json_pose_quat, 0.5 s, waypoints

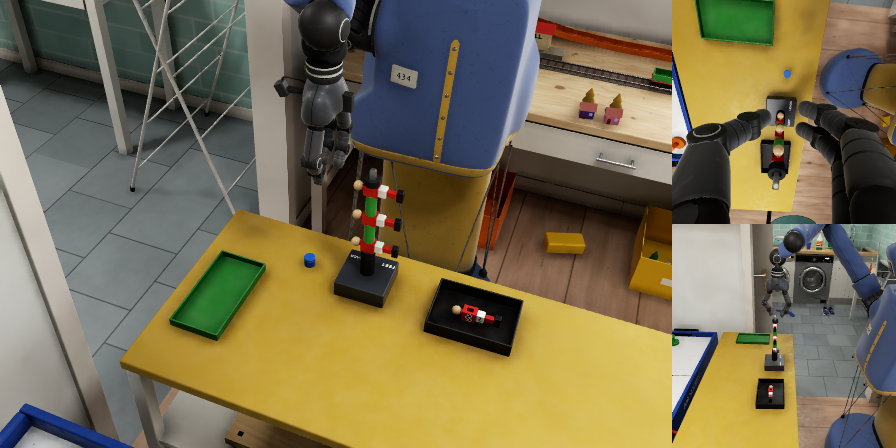R 643 -58 267, 0 1 -100, -100 0 0, 32, tips 0 -28 177, 15 27 178, -15 27 178. Camera 1595 312 1042, -70 -26 -67, -36 93 2
{"arm": {"position": [0.643, -0.058, 0.267], "rotation": [0.005, -0.706, 0.708, 0.004], "gripper": 0.032, "thumb": [0.000, -0.028, 0.177], "index": [0.015, 0.027, 0.178], "middle": [-0.015, 0.027, 0.178]}}

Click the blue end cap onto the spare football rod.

{"arm": {"position": [0.639, -0.091, 0.066], "rotation": [-0.003, -0.705, 0.709, -0.001]}}
